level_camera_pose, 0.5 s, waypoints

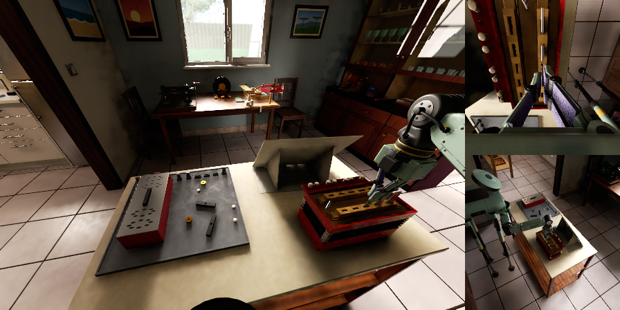R 422 356 304, 0 100 0, 18 0 -98, 3. Base. Camera 572, 0 58 82, 100 0 0
R605589326500600500518500402003 B500500500

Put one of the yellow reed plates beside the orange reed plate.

R605591326500600500519500402000
